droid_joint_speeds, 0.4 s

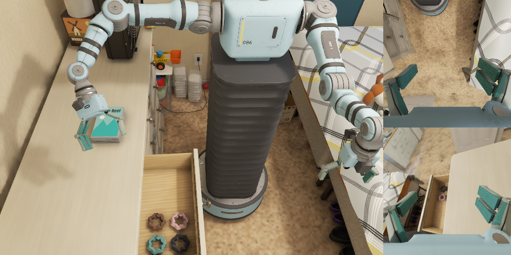R joints -29 103 71 -9 43 -56, 459 -516 383, 70 36 -61, 15 -91 -38, 120. L joints 67 0 46 0 -113 0, 552 212 314, 0 0 -100, 0 100 0, 120. Torso joints 484. Camera 1007 -251 1087, -65 0 -76, 1 100 -1

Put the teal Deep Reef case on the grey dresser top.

[-0.06, -0.36, 0.65, 0.01, -1.61, -0.23, 0.00, 0.00, 0.00, 0.00, 0.00, 0.00, 0.00, 0.00, 0.000]
